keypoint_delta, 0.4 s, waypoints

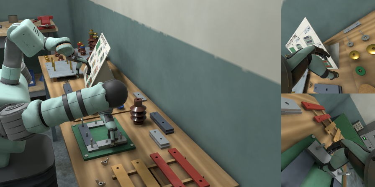R -127 661 1036, -5 100 -7, 36 -5 -93, 38, tips 12 11 104, 18 61 105, 4 62 106. L -313 546 1516, 0 100 0, -65 0 -76, 54, tips 12 -6 105, 18 -72 106, 3 -72 105. Base. Camera 1493, -1 40 92, 100 2 0

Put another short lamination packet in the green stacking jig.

R500494500496501508504500490t500495500i500508500m500508500 L484506513518499484485499515t500500500i500500500m500500500 B500500500
